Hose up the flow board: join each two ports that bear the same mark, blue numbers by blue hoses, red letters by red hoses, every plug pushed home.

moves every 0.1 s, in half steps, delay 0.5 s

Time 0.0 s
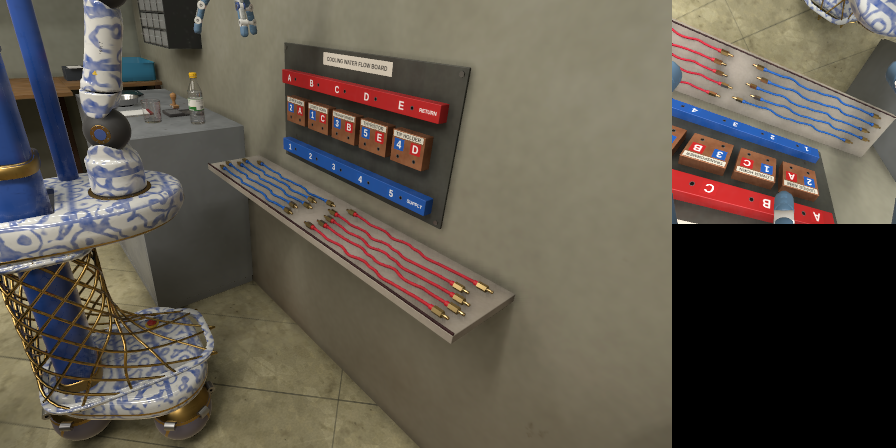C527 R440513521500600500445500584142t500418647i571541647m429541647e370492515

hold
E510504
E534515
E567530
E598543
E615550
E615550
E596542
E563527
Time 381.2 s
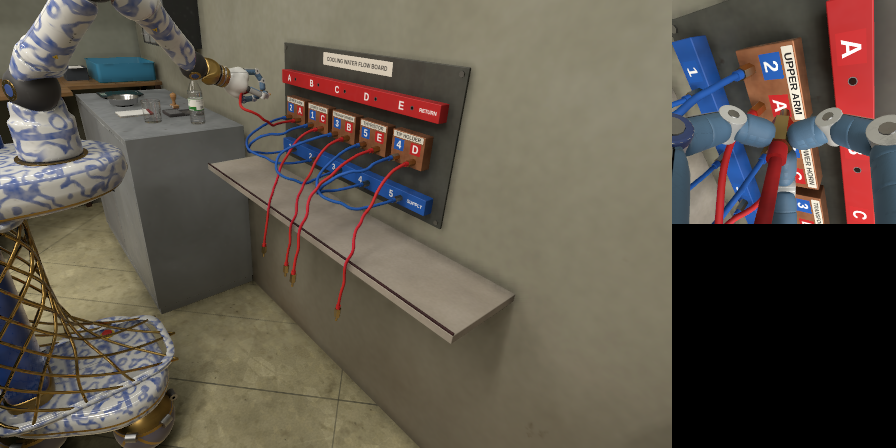C527 R448558588567532567568436463011t500485631i510506631m488506631e385492482

R516492509510506499500
hold
R502498501501500498500
hold
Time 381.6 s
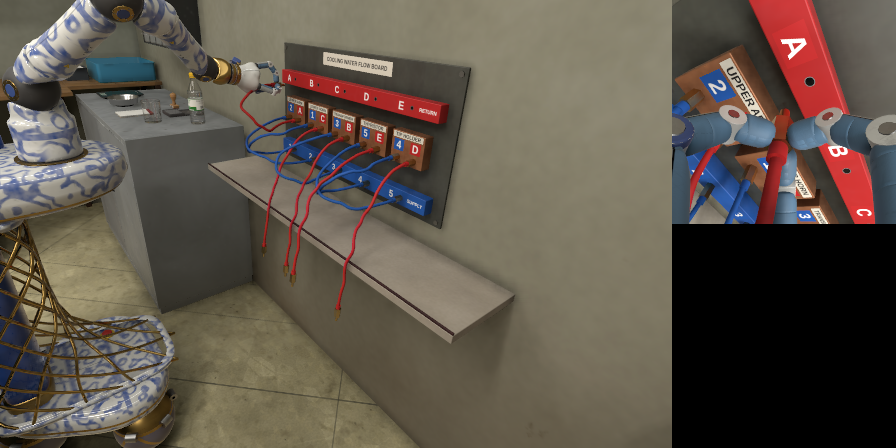C527 R458552594575521562563448442011t500485631i510506631m488506631e392500486

hold
R504496509502502497500t500518486i481486481m523485475
R510492518504504493500t499522481i476484473m527483467
R514492520504504493500
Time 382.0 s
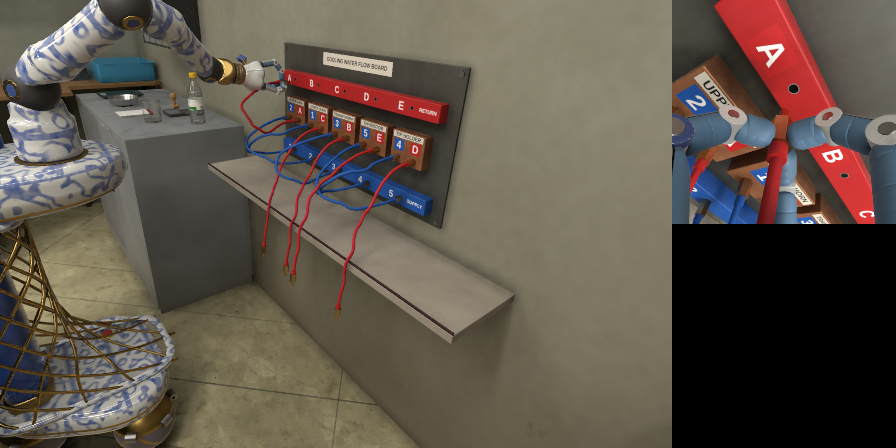C527 R460551595577518561561451438011t500485631i510506631m488506631e394502487

R513494517t499523480i476484472m528482466e512518512
R513496513501500498500e509514508
R511500509m528482466
R509500508
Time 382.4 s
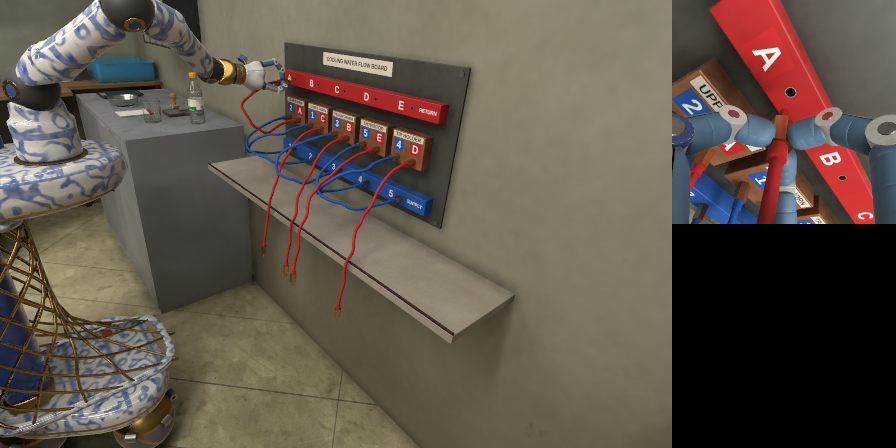C527 R461550597578515560559451436010t500485631i510506631m488506631e395504489

R508500507
R507498504
hold
hold
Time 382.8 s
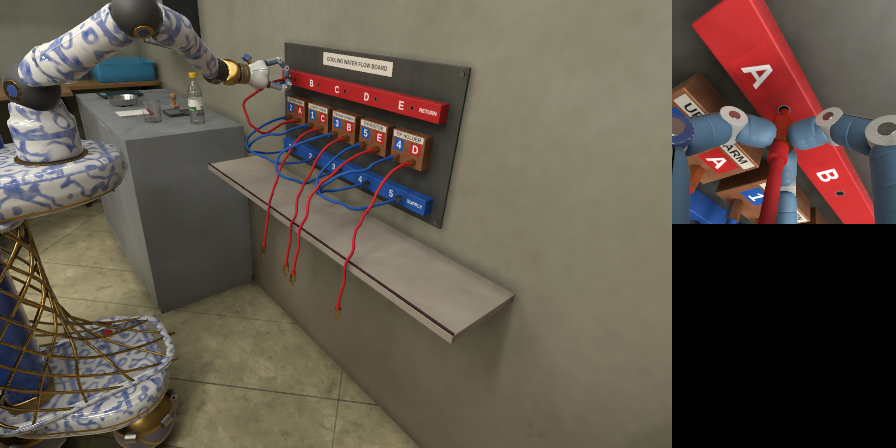C527 R464550600579513560557451435010t500485631i510506631m488507631e397506491

R510500506
R516500512
R520500514
R520500514
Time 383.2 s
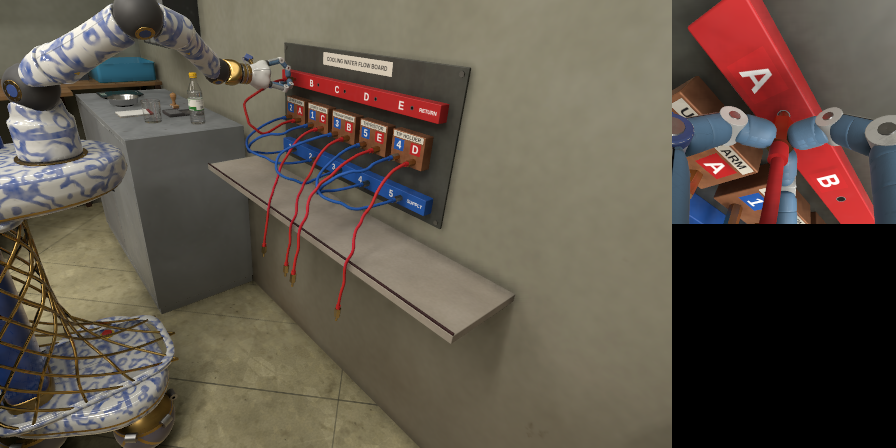C527 R465550601579513560557451435010t500485631i510506631m488507631e397506492

R525500517t500521482i474484468m529483468
R526500520
R524502519
Ri474484471
R512500507
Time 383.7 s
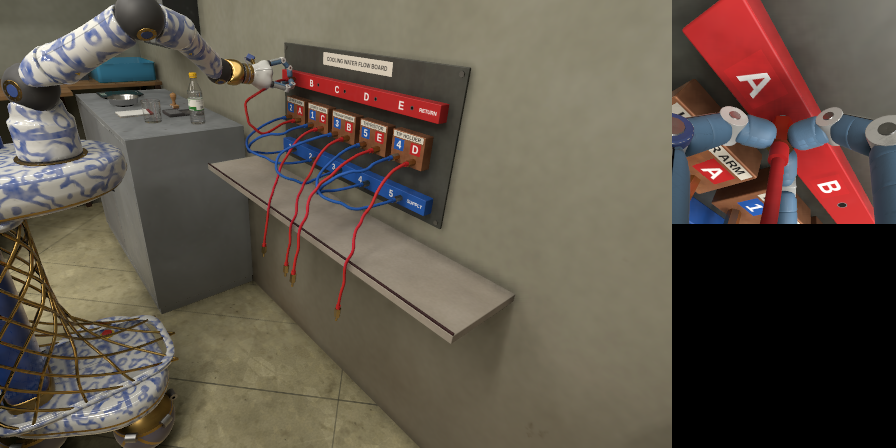C527 R466550602579513560557451435010t500485631i510506631m488507631e398507493

R507500504
R502500501
R498500496
R497500498
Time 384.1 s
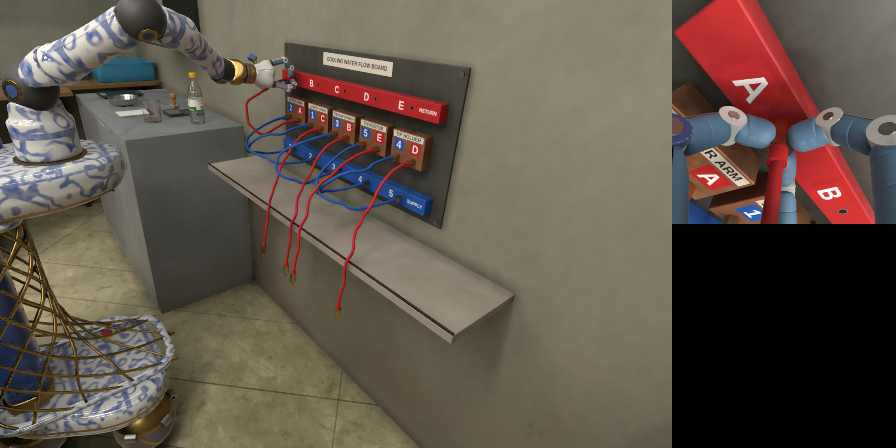C527 R468550603579513560557450435011t500485630i510506630m488506631e398508494

R497500498
hold
hold
R497500498502500501500t500512491i484491486m517490485
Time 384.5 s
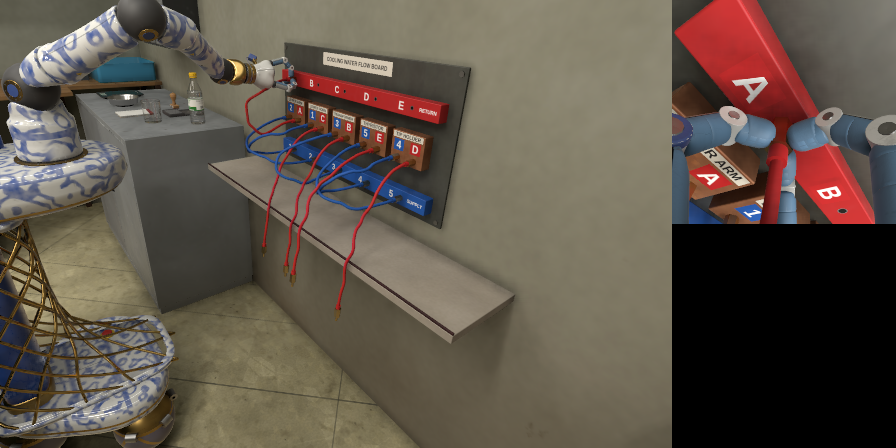C527 R468550603579513560557450435011t500485631i510506630m488506631e398507494

Rt500500499i499500500m501500500
Rt500499500i501500500m499500500
R496496495t500498500i501501500m499501500
R487486490t500498500i502501500m499500500
R479476481497498501500t500498500i503502500m499501499
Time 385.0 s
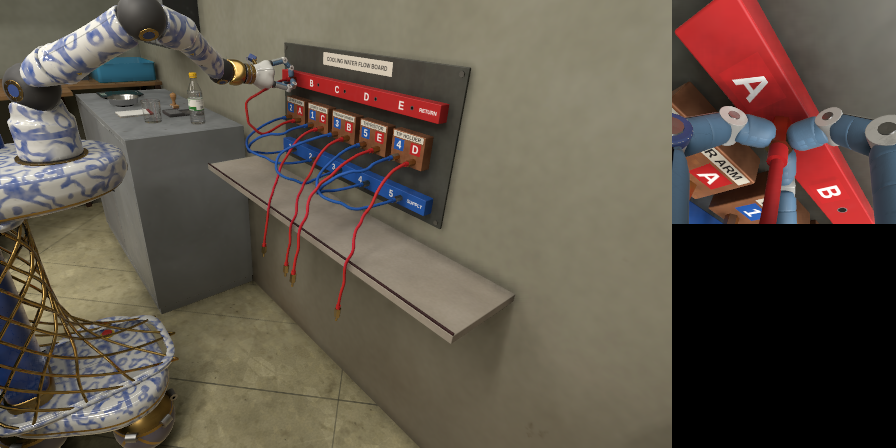C527 R467550602580512559557451434010t500485631i510506631m488506632e398507494

R467472462488492500500t500492500i509505501m493504499
R456476444478488501500t500492501i510506501m491505499e444434449
R451482434471484502500t500494501m493505500e430426445
R451488429468482502500i505503501m497502500e419424448
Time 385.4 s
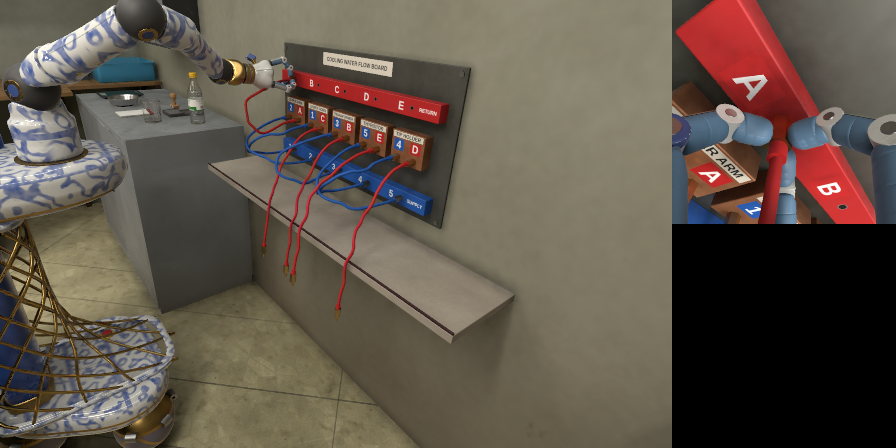C527 R466549602580513559557451434016t500482632i511506631m485508633e397506493

R455496427468480502500e420436451
R462502427468478502500e424454451
R472510425469476501500
R476516426470474499500
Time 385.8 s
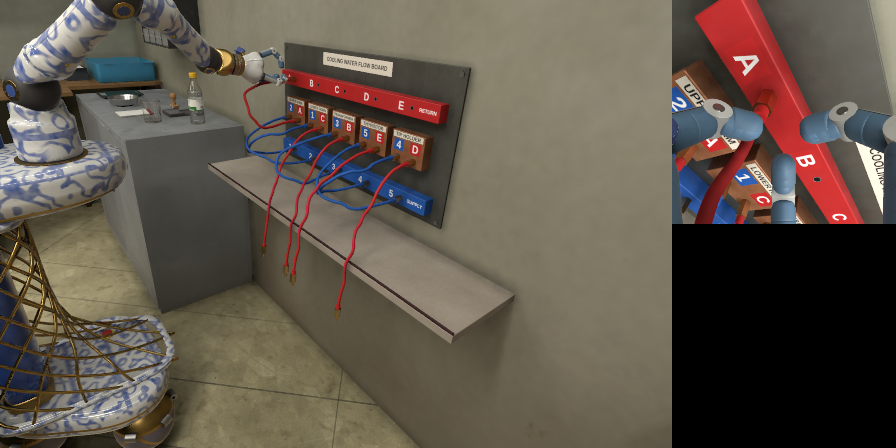C527 R457544591575521563562443446033t500474632i520512632m478512632e386493483

R481520426472474497500
R484522425472474497500
R485522426473474498500
R485524426473472498500
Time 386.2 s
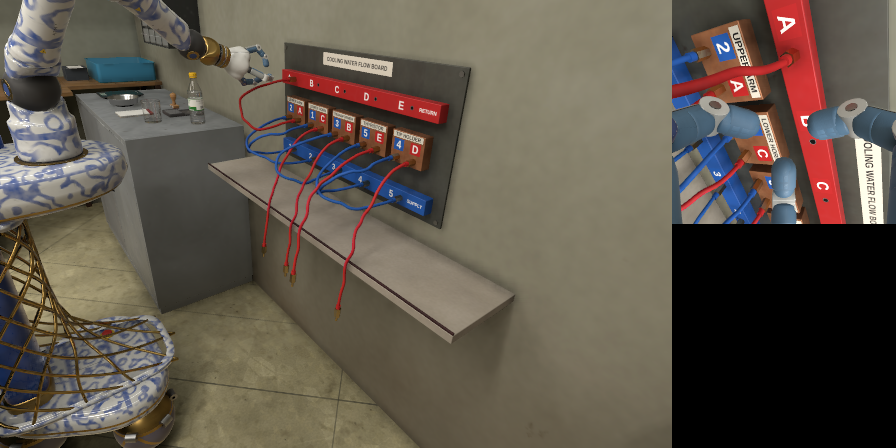C527 R449544577566535567568434468036t500474633i522513633m478513632e373483475

R487530427473472498500
R488538430473472498500
R490552434474472496500
R493564438474472496500
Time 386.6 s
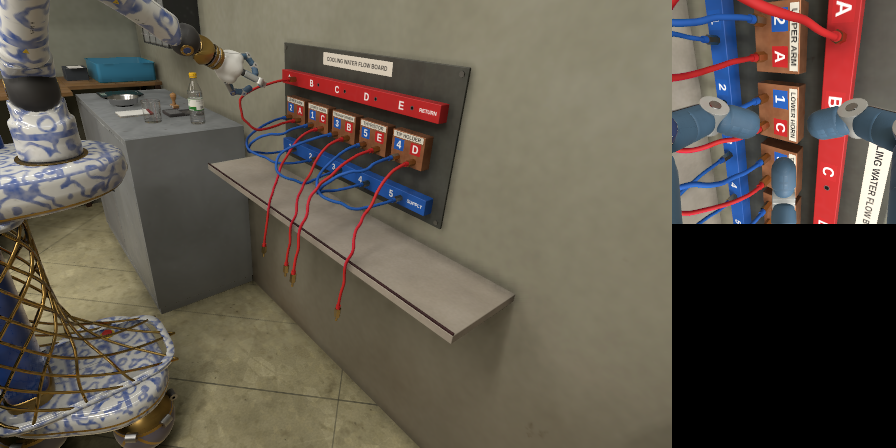C527 R444549561554548570570428496036t500474633i522513633m477513632e364483463

R496578444477474496500
R499590455480476495500
R503600467484478495500
R506604478488480497500
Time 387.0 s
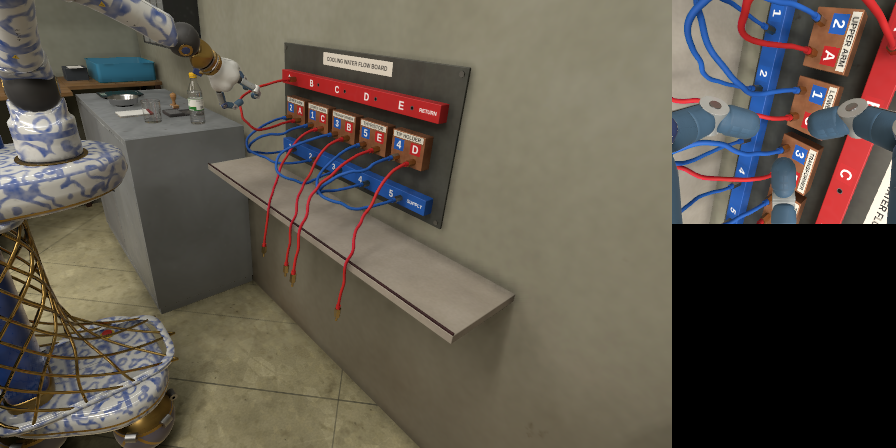C527 R441556546541560569565428524036t500474633i522513633m477513632e360487453

R506604482489480496500
R507604483490482494500
R507604483490482497500
R507604483490482497500
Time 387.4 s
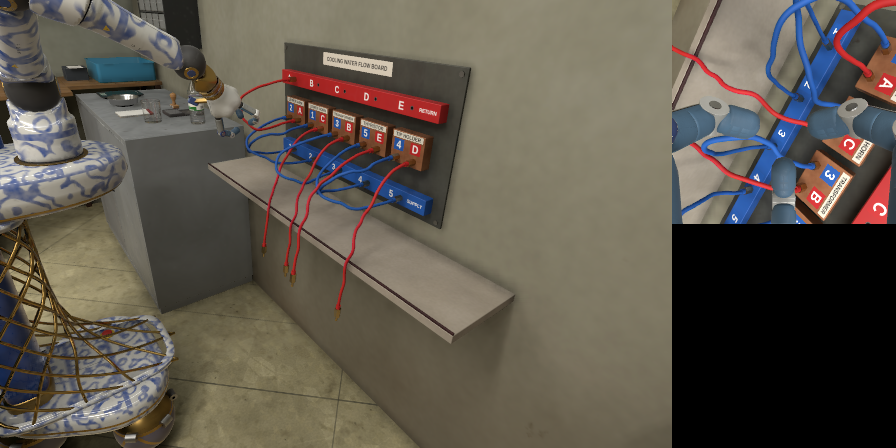C527 R440575534530569566555431547036t500474633i522513633m477513632e364495446

R507602483490484494500
R507602483490484494500
R509604484490482497500
R509604484490482497500
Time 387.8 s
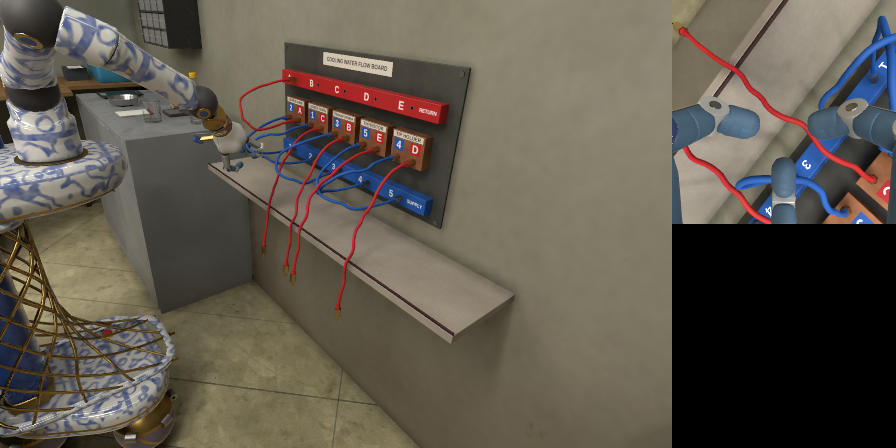C527 R442599530523573565545433559036t500474633i522513633m477513632e374509443

R507604483490482494500
R507602483490484494500
R506598485491484495500
R505590487491484495500
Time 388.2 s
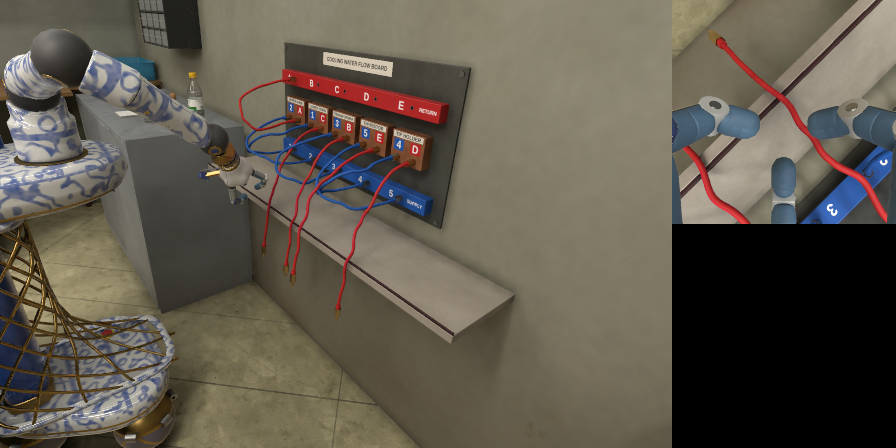C527 R444625526516577562532436570036t500474633i522513633m477513632e384529443

R506568490493488496500
R504544493495494497500
R502520497497498498500
hold
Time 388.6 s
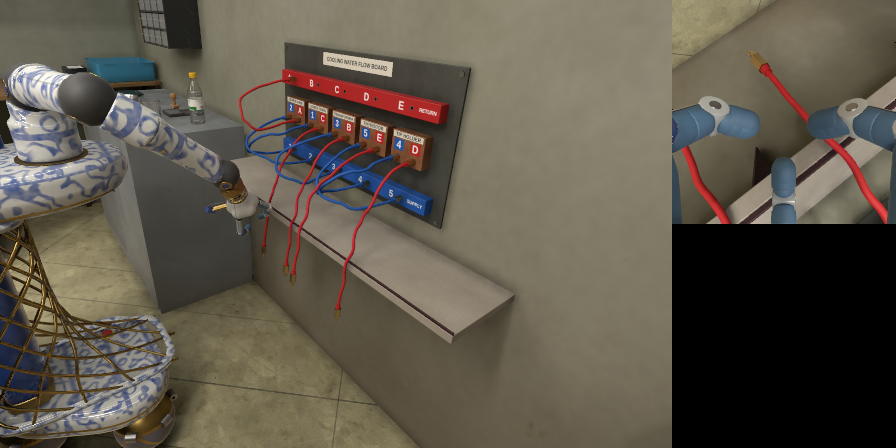C527 R445648523511580559519440578036t500474633i522513633m477513632e389547445

R500500500
hold
R501502503
R505512512499500502500
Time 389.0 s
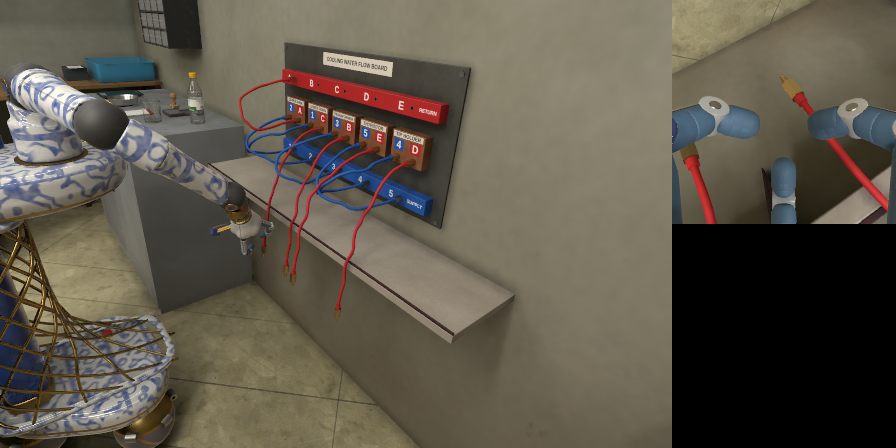C527 R446659521509582557513442581036t500474633i522513633m477513632e391555447

R506526525497500505500
R511544541496500507500
R513556552495500509500e527552557
R513558556495502509500e524554563
R513550552497502505500e523542564
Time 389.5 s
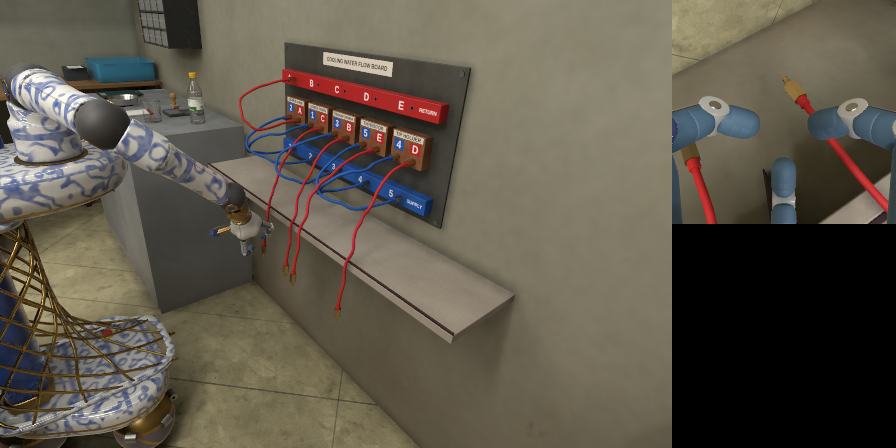C527 R446660522509582557513443581036t500474633i522513633m477513632e392556449

R510534543e516528549
R504520533
R502508517500500500500
hold
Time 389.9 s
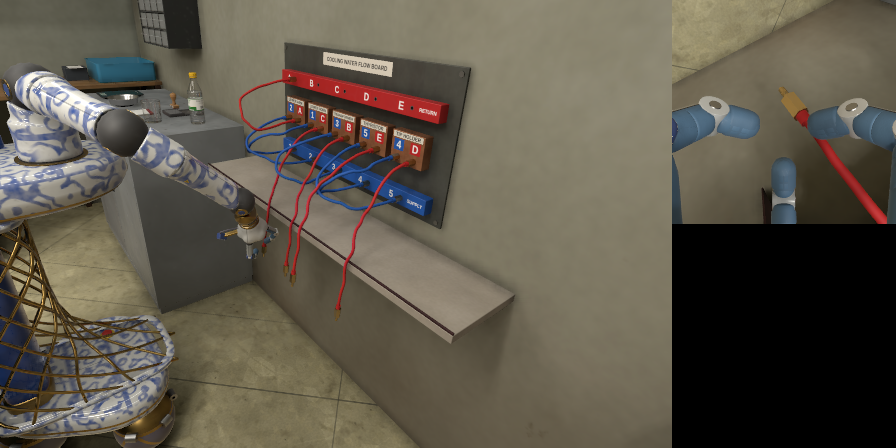C527 R448668530504584555516445582036t500474633i522513633m477513632e396563457

hold
hold
R498500499t500506500i496497500m504498500
R498502499499502502500
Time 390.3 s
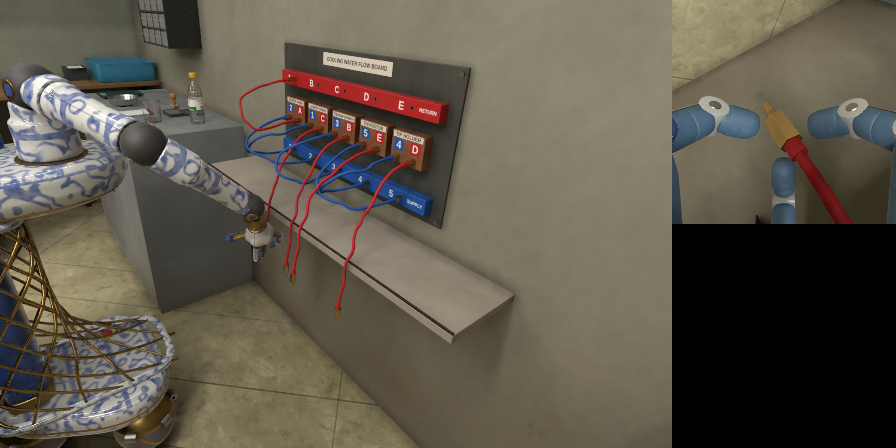C527 R449677540502584554518447583036t500474633i522513633m477513632e399571468

Ri496497500m504498500
Rt500503500i496498500m504498500
Rt500503500i496498500m504498500
Rt500503500i496498500m504498500
Rt500503500i496498500m504498500
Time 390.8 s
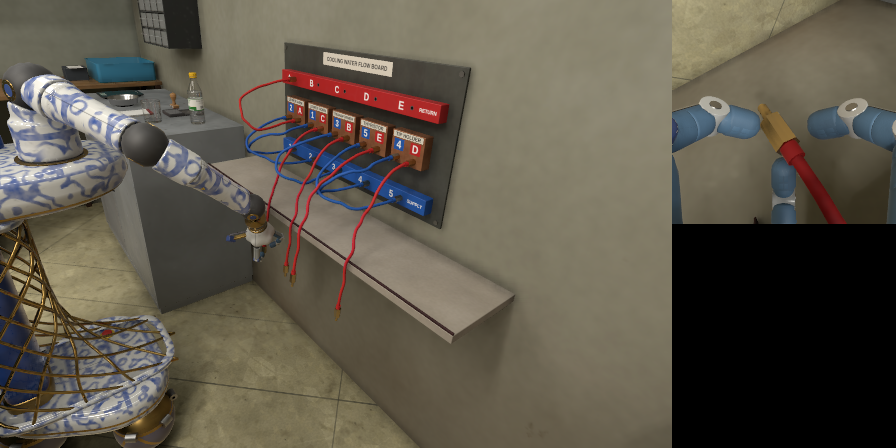C527 R449677540502584554518447583034t500475633i522513633m478512632e399571468

Rt500504500i496498500m504498500
Rt500504500i495497500m504497500
Rt500501499i496498498m503498498
Rt500506495i489494491m511494492
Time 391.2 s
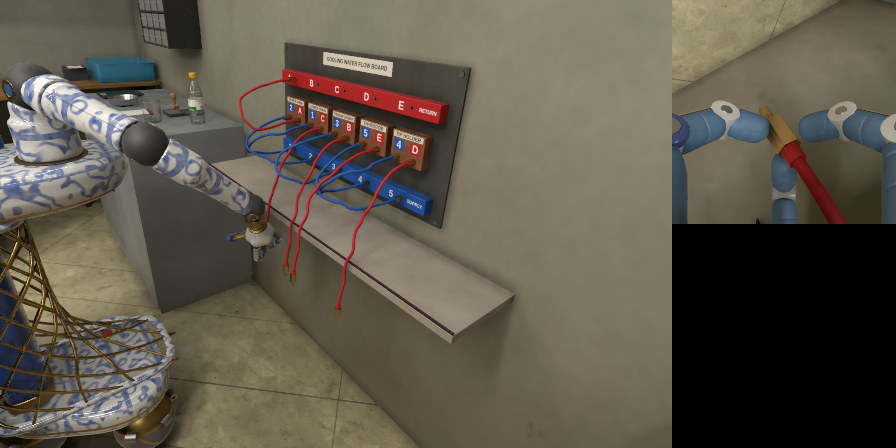C527 R449677540502585553519448583021t500481633i516509633m484510632e400571469

R494492494499500497500t500511491i483491485m517491485
R487478483499498495500t500512491i482490484m518490484
R479458469496494491500i484491487m518492486
R467440457496492486500m517492487
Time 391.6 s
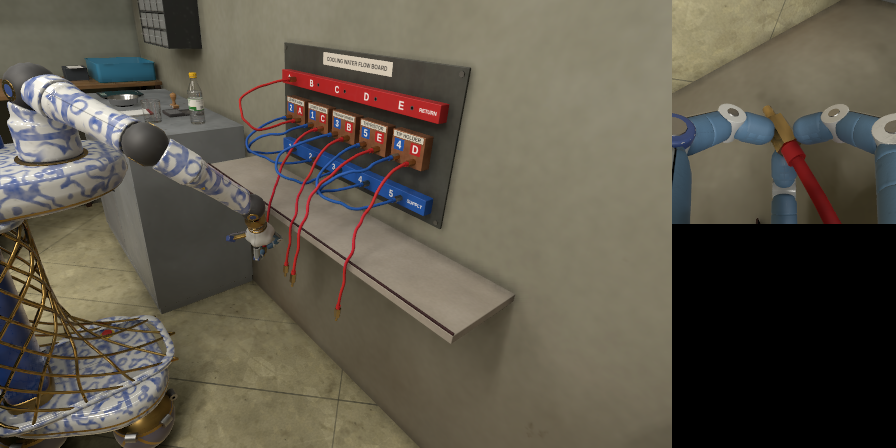C527 R449677540502585553519448583015t500485633i513507634m486508634e400570469

R466424452494490483500t500510493
R472410453492486479500
R485402463491484476500
R497398473491482472500
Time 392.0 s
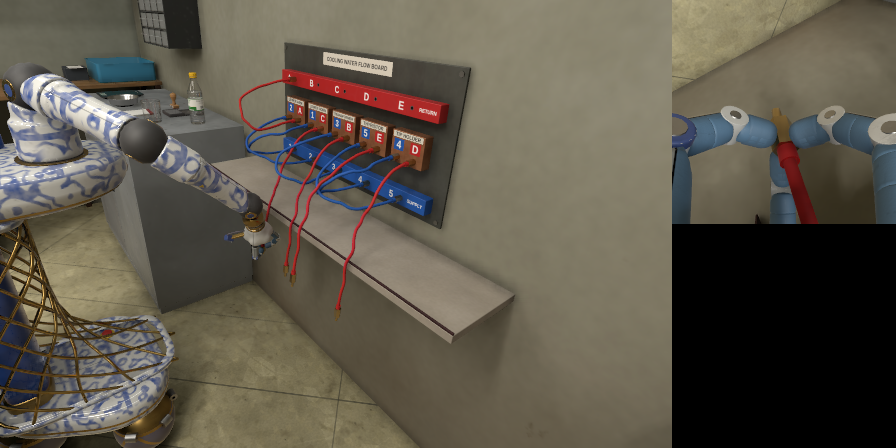C527 R448674537504585552517448584011t500486631i511506631m487506631e399563464

R505396480489482471500
R509394484489482471500
R511396485489482471500
R514396485489482471500
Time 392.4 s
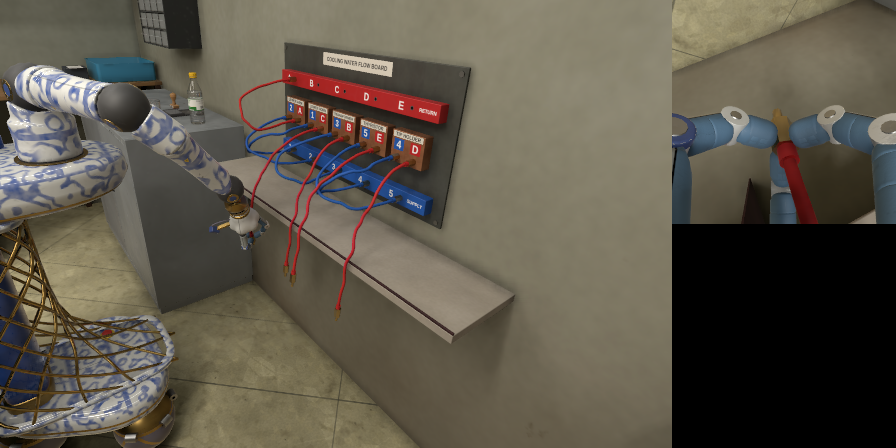C527 R442659528511586549504450587011t500486631i512506631m488506631e397545457

R513398487489482471500
R514402488490482469500
R518410492490482469500
R523416497489482471500
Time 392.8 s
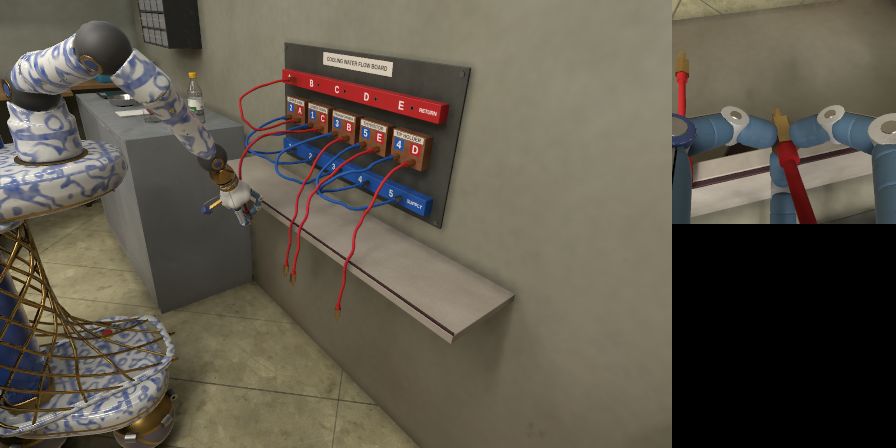C527 R443634523527586544479460589011t500486631i512506631m488506631e390512460

R527424505489482471500
R532432509490482469500
R535438511489482468500
R540442512489484468500i483492487m517493487
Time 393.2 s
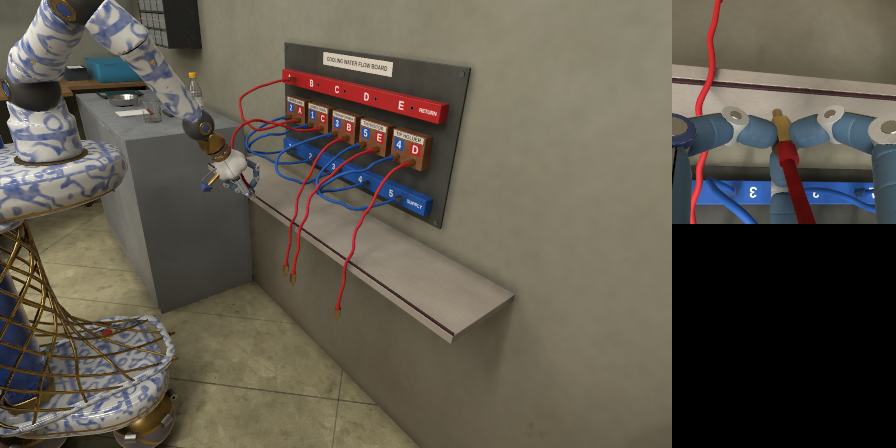C527 R446611519541581542460475588011t500486631i512506631m488506631e379494464

R542446515490484469500
R543450518490482469500
R543450518489482468500
R543450521489484468500
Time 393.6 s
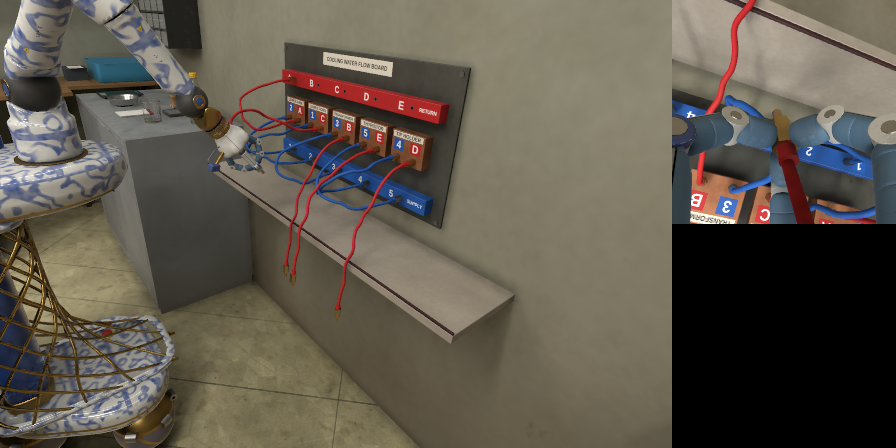C527 R453595520553573542444493583011t500486631i512506631m488506631e373485472

R543452521490484469500
R544452519490482469500
R543452518489482468500
R543452518489484468500
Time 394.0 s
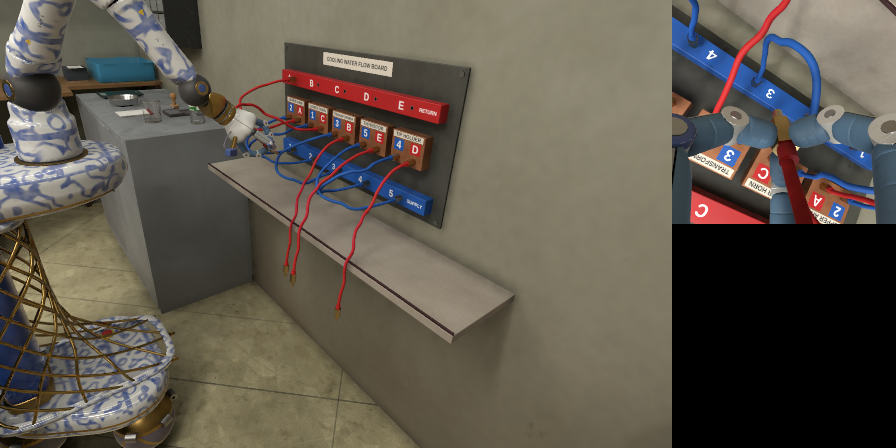C527 R462584524564563545434514574011t500486631i512506631m488506631e372481480

R543454521490484469500
R545456522490482469500
R546458525490482469500
R547460527489484468500
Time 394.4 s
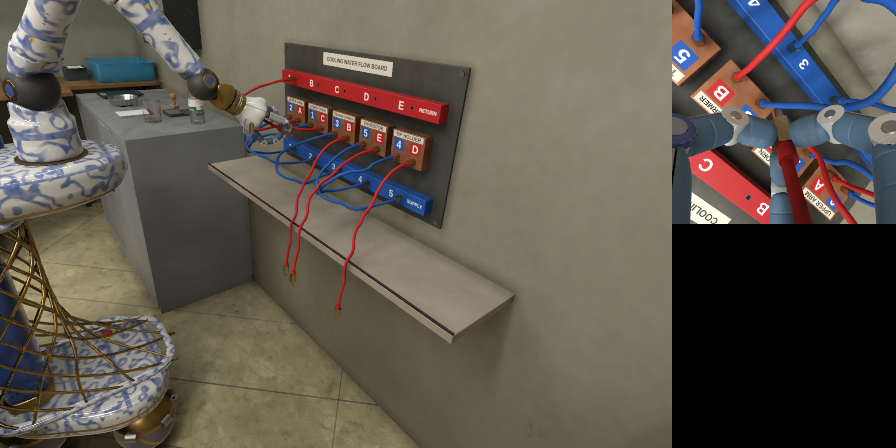C527 R471574528570552548431534564011t500486631i512506631m488506631e373481483

R546464532489484468500
R548466533490482469500
R548470533492484470500
R548474533491486472500i483493487m518494487e534536501
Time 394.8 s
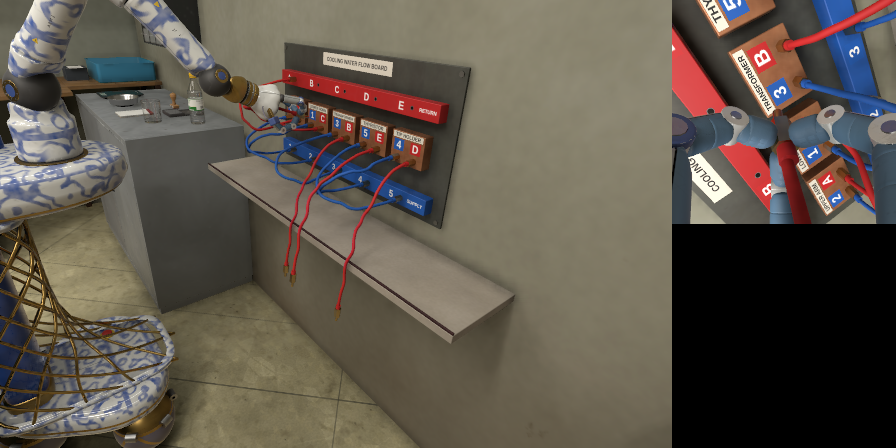C527 R481564533574539554434555552011t500486631i512506631m488506631e376483485

R538480530491488476500
R526486520494492483500
R513492513499496490500
R504496505500498496500
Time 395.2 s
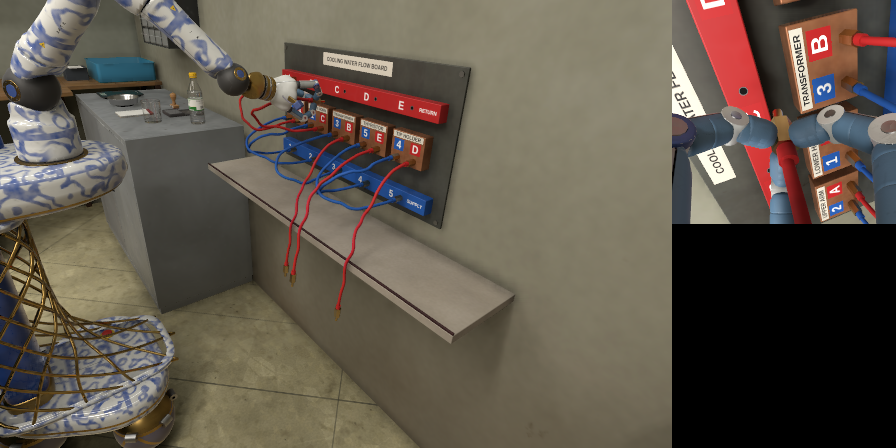C527 R493554541574524563445575536011t500486631i512506631m488506631e384490487

hold
hold
R502502501
R509504508498498503500t500516488i475489477m525489477
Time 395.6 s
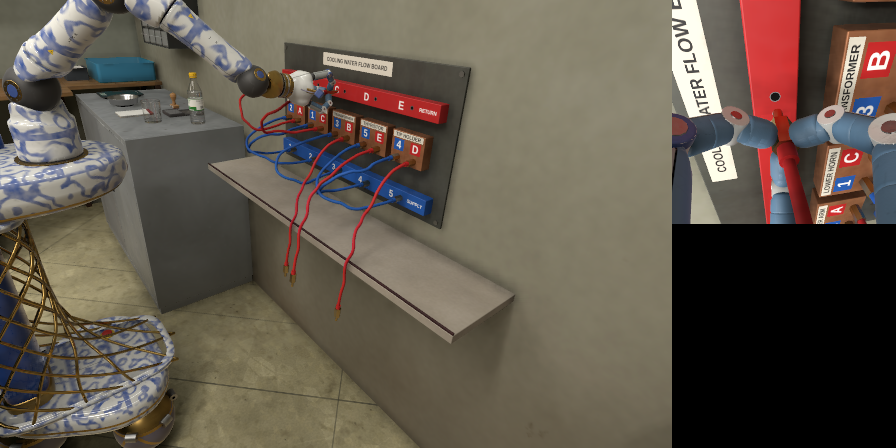C527 R500550546572516568455585528011t500486631i512506631m488506631e389495487

R515506514497498505500t500520484i472486470m529487470
R517504515498498503500t500520483i471486469m529486469
R516502512
R513502510
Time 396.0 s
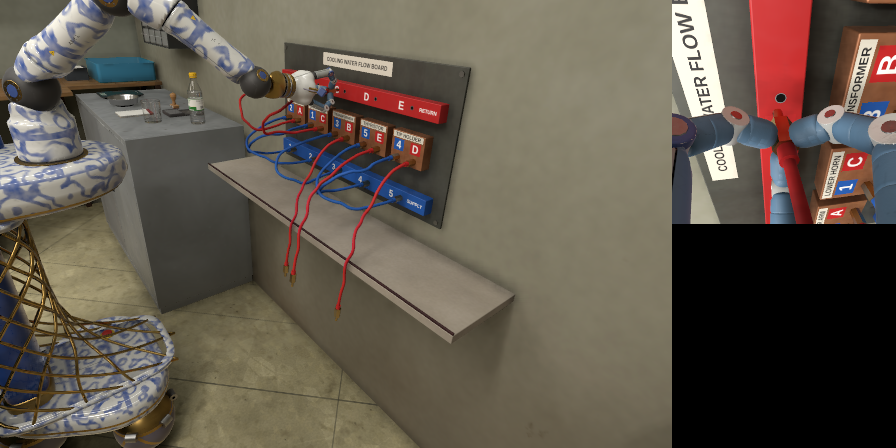C527 R501550547571515568456585528011t500486631i512506631m488506631e389496487

R509500508
R508498507i471485468
R508500507
R506502506
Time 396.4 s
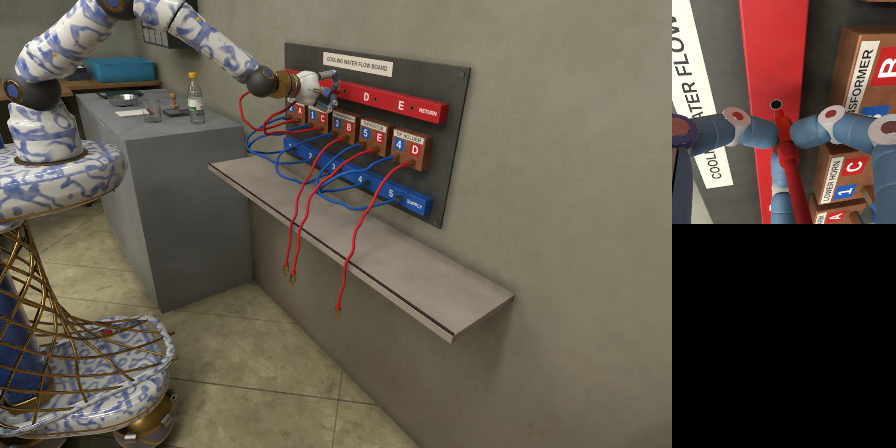C527 R503551549570518569453585525011t500487631i512507631m488507631e391498489

hold
hold
R509500508
R515500514
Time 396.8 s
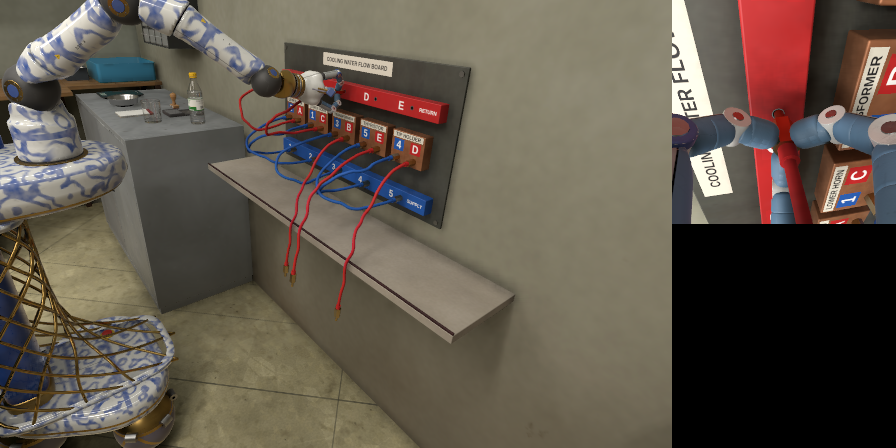C527 R506551551570518569453585525011t500487631i512507631m488507631e393500490

R519502516
R519500516
R523502520
R525502521t500520483i472483469m528483470
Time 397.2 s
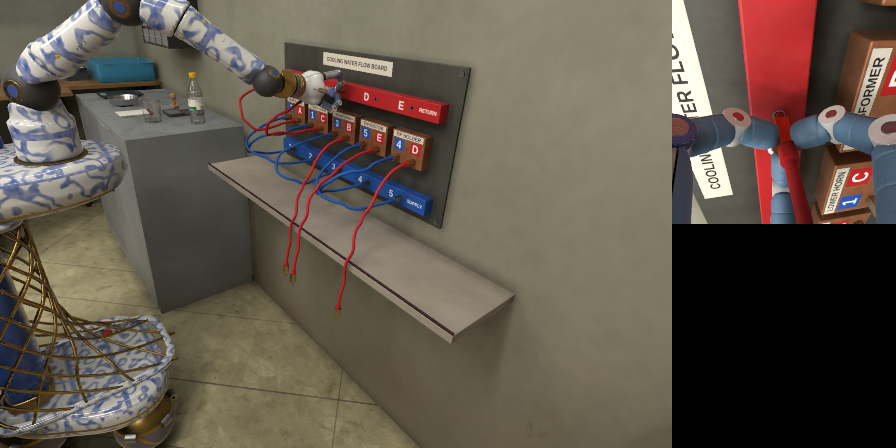C527 R506551551570518569453585525011t500487631i512507631m488507631e393500490

hold
hold
R510502511
R503502506
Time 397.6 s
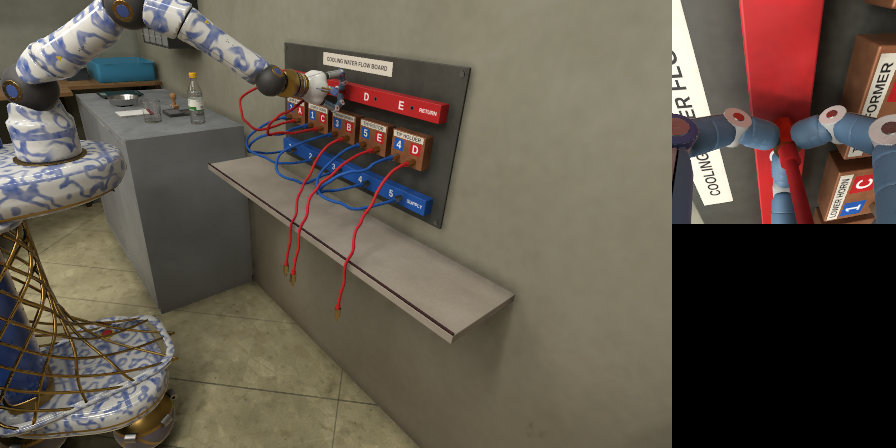C527 R509551553570518570453585525011t500488629i512508631m488508631e395503492

R499502502
R496502500
R496502500
Ri472483468m528483468
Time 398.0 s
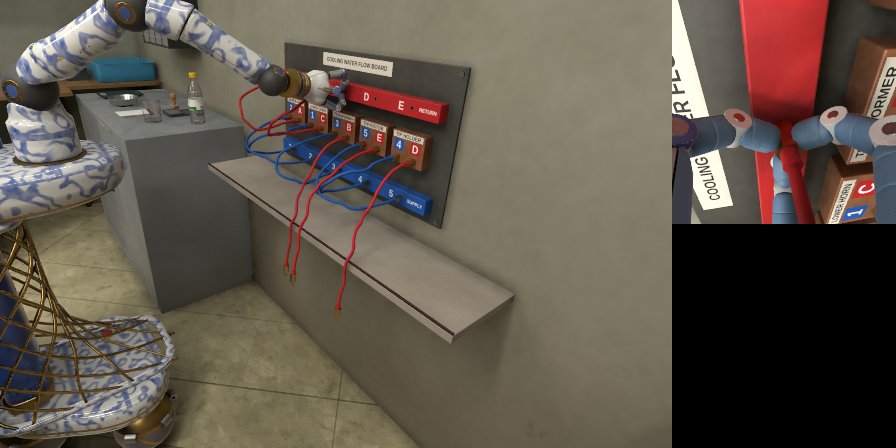C527 R509551553570518569453585525011t500488629i512508631m488508631e395503492

hold
hold
Rt500511492i483490486m517490486
R496500500501500503500t500500499i499500500m501500500
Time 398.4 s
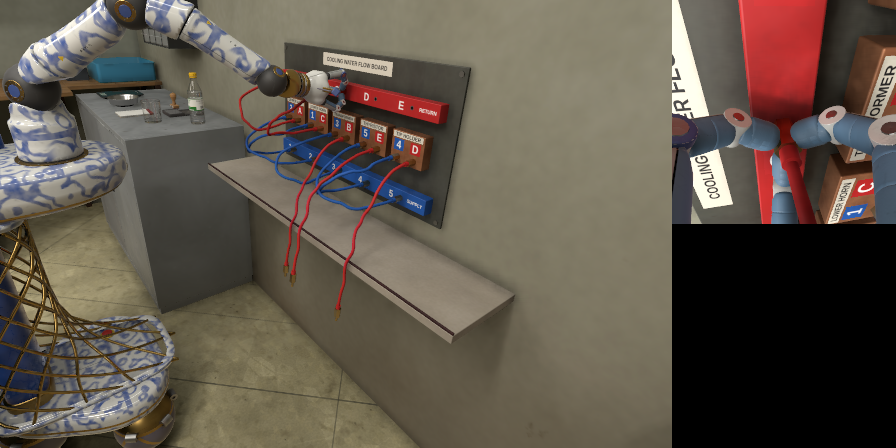C527 R508551553570517569454585525011t500488630i512507632m488508632e394502492

Rt500499500i501500500m499500500
R495498497t500498500i501501500m499501500
R487488490t500498500i501501500m499501500
R477476484499502502500t500497500i501501499m499501499
R457470470498508508500t500491501i507504499m493504499
R439472457497514517500t500490502i509505498m491505500e437428484
R426478447497518524500t500492502m493504501
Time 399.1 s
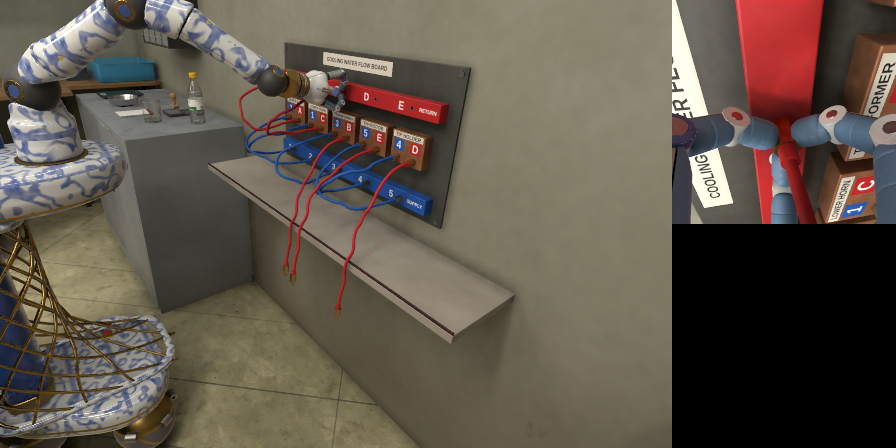C527 R508551553570518570453584526013t500487630i513507632m487508632e394502492

R424488444497522528500
R429498447496524530500t500498501i500500501
R432506453499524530500m499500500
R438514456500526528500
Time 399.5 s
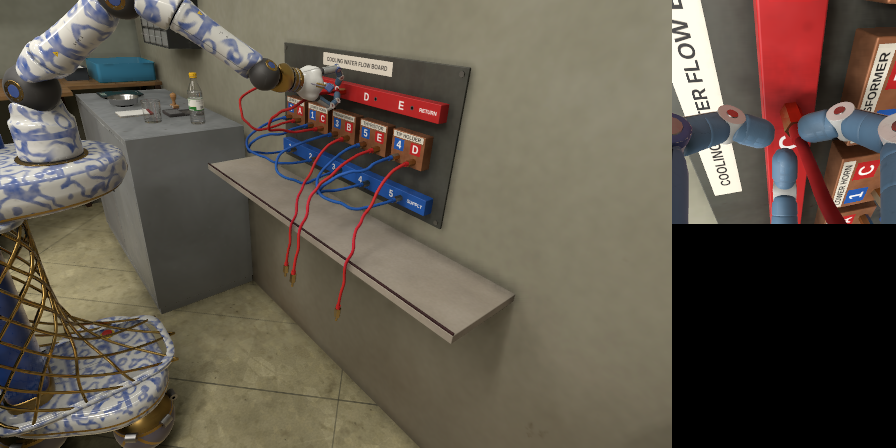C527 R501547547571522567450582527025t500480631i519511633m483510632e385491489

R441520458498528527500
R442522464498528527500
R444526465501528526500
R446532466501528526500
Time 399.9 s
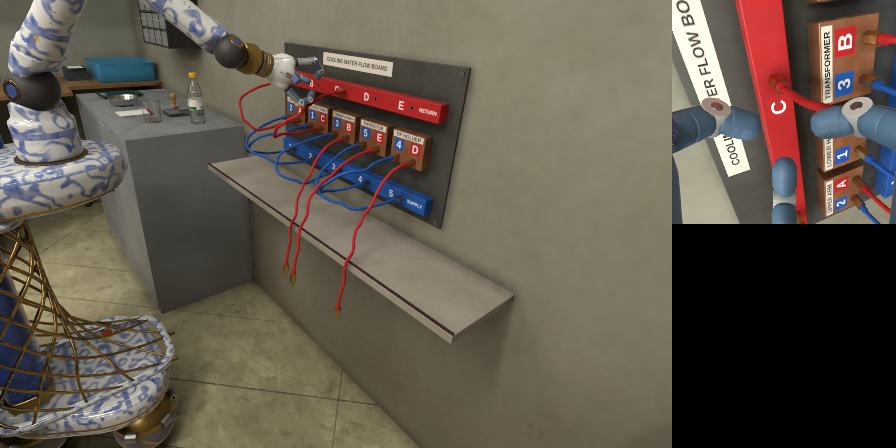C527 R485545536575538554439572534037t500474632i524514632m478513633e368477490

R448540467499528525500
R451552469500528523500
R455566474500528523500
R466574480502524520500
